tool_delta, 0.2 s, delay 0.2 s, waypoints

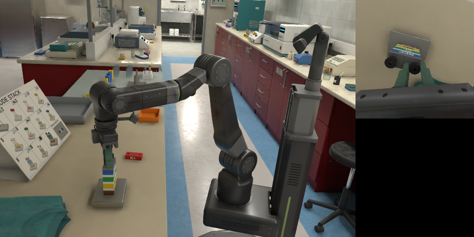R -202 517 906, 0 100 0, 39 0 -92, 23. Base. Camera 664, 2 37 93, 100 -4 0

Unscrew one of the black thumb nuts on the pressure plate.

R500500499500500504509 B500499500
